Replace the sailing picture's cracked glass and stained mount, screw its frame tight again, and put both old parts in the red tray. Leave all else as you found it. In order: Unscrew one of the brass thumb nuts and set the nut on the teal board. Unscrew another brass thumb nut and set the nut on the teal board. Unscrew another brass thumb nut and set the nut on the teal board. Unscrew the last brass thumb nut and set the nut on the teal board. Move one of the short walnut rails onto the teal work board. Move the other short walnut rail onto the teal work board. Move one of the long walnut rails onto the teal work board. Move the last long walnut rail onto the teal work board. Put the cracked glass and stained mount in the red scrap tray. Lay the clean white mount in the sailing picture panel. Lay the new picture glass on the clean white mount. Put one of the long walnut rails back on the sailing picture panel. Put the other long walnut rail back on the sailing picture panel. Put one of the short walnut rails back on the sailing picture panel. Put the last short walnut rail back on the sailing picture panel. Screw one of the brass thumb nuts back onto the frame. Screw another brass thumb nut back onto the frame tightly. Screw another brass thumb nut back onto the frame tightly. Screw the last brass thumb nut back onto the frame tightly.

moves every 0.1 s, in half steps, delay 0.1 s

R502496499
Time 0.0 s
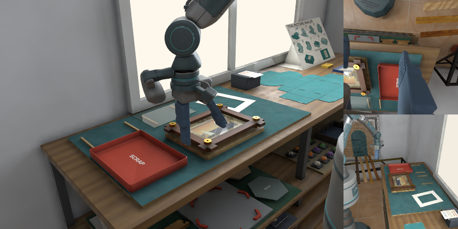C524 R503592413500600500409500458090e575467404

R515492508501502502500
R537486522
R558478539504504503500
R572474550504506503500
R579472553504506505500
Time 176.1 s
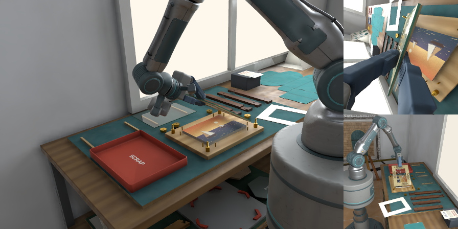C524 R521596496567554551457584467005e533486444

R502486499
hold
hold
hold
R483492506508480498500
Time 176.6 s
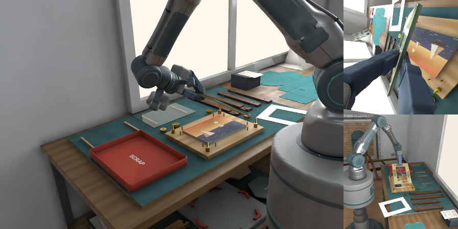C524 R521594496567554551457584467005e534486443

R461488512513460500500
R439486507515446499500
R422484499513436500500
R405486481512426501500
R395490461511420499500
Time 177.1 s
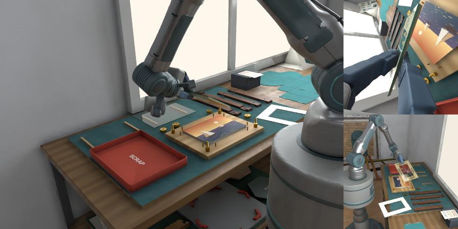C524 R508592498541548577470588462005e534484436

R394494440508422498500
R402500425503426496500
R413506411500430496500
R427510402499434494500
R444516400498442492500
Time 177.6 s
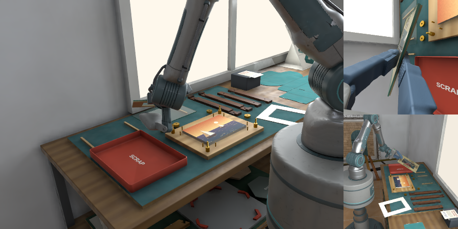C524 R479592479474544586506590456005e538479421

R458522407498450492500
R472526418497458495500
R483526433497468495500
R495514461498482496500
R499502485
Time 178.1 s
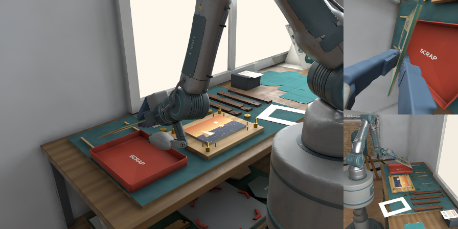C524 R471599459447549570527587460005e538479416

hold
R502496499503500501500
hold
R503498501
R503514505504500503500
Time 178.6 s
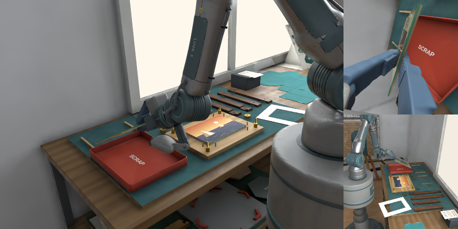C524 R470600457446550568530587460005e538479416

R501530511
R500536509504500503500
R500532504
R503522501
R504514498501500502510
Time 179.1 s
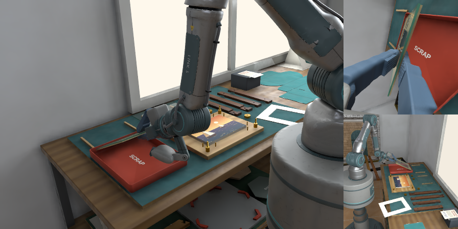C524 R469608459445548569529588461005e530486416

R504506498501500502504
R504500498500500500512
R505502497492500493500
R509508496482500486511
R511514490479500483500
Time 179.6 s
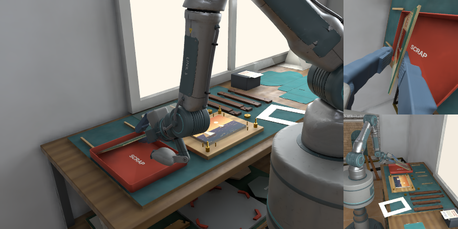C524 R470611458447553566532585458022e529487416

R515518484475500481506
R516520482473500480500
R517520481474500482504
R523532469477500484500
R530546461482500484500
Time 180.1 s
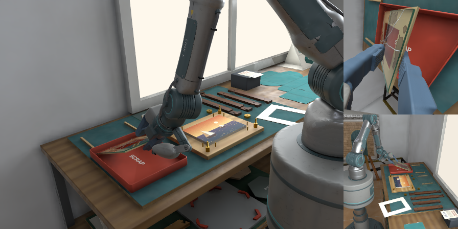C524 R473617454458575552545567440034e535481421

R528562467486500489500
R519568480489500492500
R511550490490500494500
R506522495489500492500
R508504494486500489500
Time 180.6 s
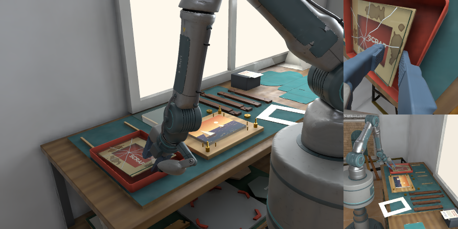C524 R478632448466584543551555433034e528488420

R509498491483500488500
R510496489488498493500
R511494486494500496500
R511496490496500497500
hold
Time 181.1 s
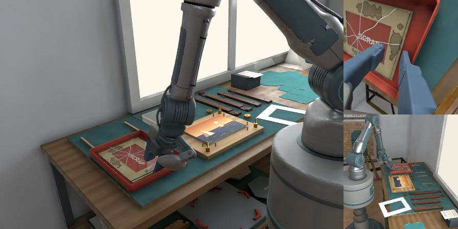C524 R480632445472590534555544428034e530486423

hold
hold
R502490499
R502478499
R504470498
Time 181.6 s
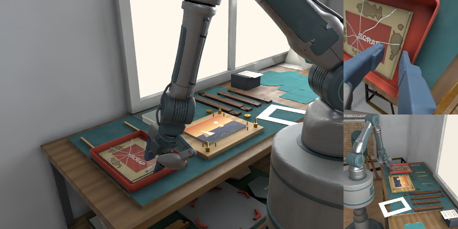C524 R480631445473590533555543428034e531485423

R506462504500502500494
R515434531500516500500
R529410561500532500500
R547418584497546499500
R558442594496554497500
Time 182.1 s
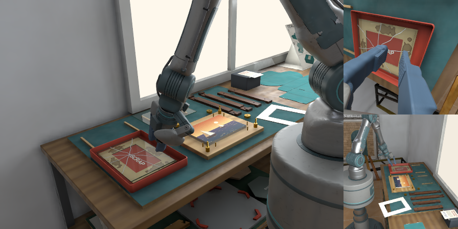C524 R484615454478590536543543420028e543476425

R568458596496560497500
R579466596498564496500
R588468593498566496500
R595470588498568496500
R601472578499570494500
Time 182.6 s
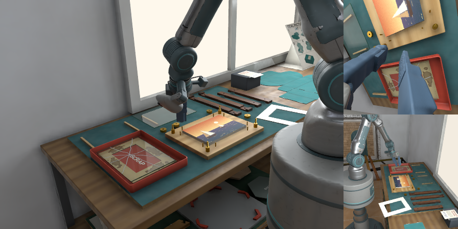C524 R504605479502593538493538408028e555470435

R609476570499572494500
R615478560499574494500
R620480552497576493500
R623484539496580491500
R625488529496582491500
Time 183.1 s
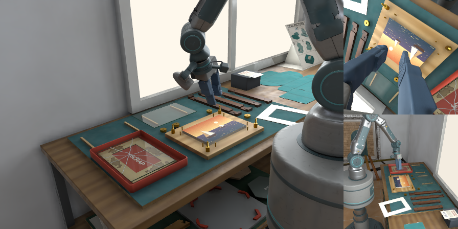C524 R533600496528593523437536431028e564468444

R628492517496586491500
R629494505495590489500
R623496493492592488500
R611498483490592487500
R600500473490592487500
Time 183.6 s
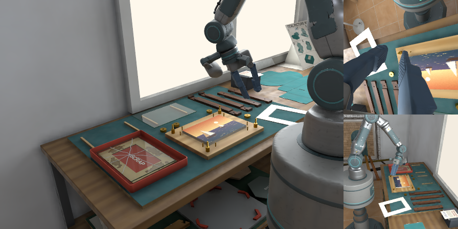C524 R565598498539591486408539496028e574468455

R587504465488594488500
R575506462486592489500
R562506464484592490500
R548508466480590492500
R536512469481590493500
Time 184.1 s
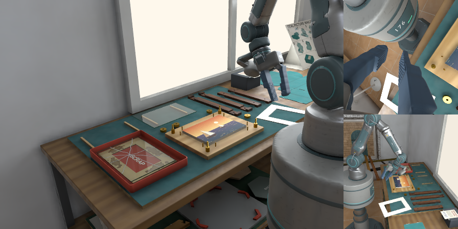C524 R585600489516583447439550561028e586471467

R527514478480590496500
R522514485479590499500
R518516496479588501500
R518520505479588501500
R519522517478588504500
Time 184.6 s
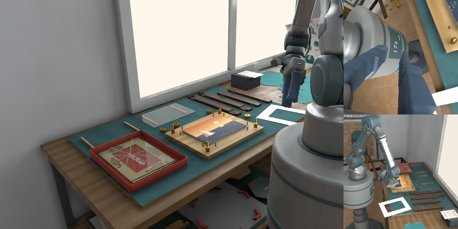C524 R592604486464571439502566575028e605477478

R524522526478588506500
R531524538480588509500
R541526545479588512500
R555530551481588516500
R570532553484588517500
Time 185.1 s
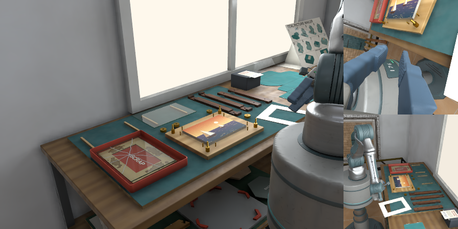C524 R601611497420555476545582537028e632487483

R587532554486588518500
R599534550487588519500
R606538541489580519500
R605540530493570517500
R595542519496558515500
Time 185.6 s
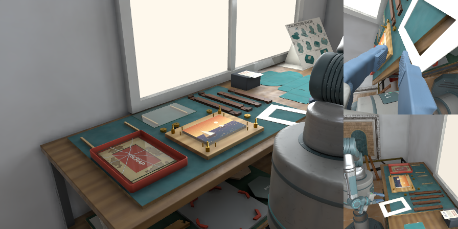C524 R627621510416539537538592489028e663503474

R578542510499546512500
R544526504500526504500
R511508499500508500500
hold
hold
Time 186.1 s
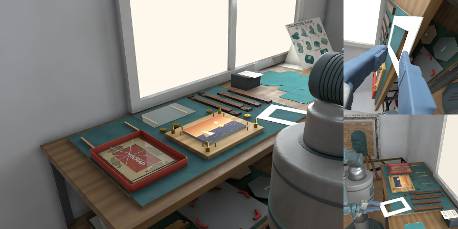C524 R641629513427534559526594479028e676514467

hold
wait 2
R495496498
hold
R496498497
hold
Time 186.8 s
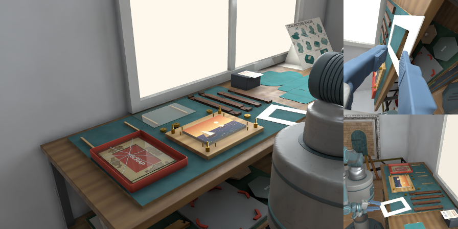C524 R640629513427534559527594479028e676514467

hold
R501516497510500513500
R503532496521502525500
R506540495523502529500
R504534494521500525500
R500520496514500515500
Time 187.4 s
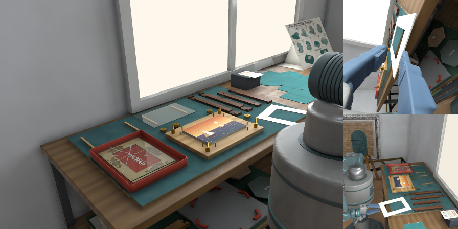C524 R641635512423516562513599489028e684531468

R499506498505502506500
hold
hold
R486498509
R474498519
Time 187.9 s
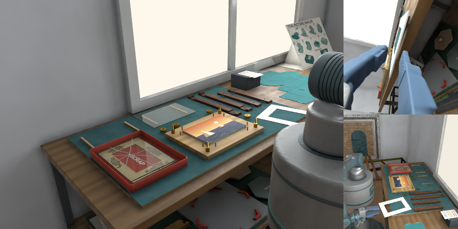C524 R642637512423507563505600496028e686540468

R465498525
R466498527
R467496524
R472496520
R484496512499502498500
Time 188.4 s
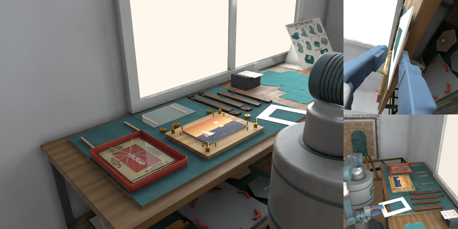C524 R633637519423507563505600495028e681539476

R495496503499502498494
R501494497
R500490496500500500489
R498482496499500498500
R499476498498500496497
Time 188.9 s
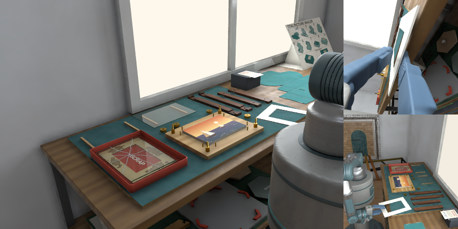C524 R632637520423508564506600495017e680538478

R499472498498500496500
R497474499499500498486
R497482499
R499490498
R499494498
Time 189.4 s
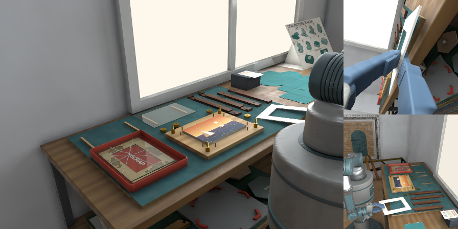C524 R631631521424510564508599493002e678531477

hold
hold
hold
R501490497
R502482495
R502478495
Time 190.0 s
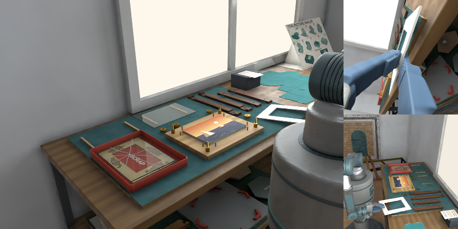C524 R631630521424510564508599493001e678530477

R502476495
R501460497500498500500
R496442500500496500500
R470430507499486498500
R442430517498474496500
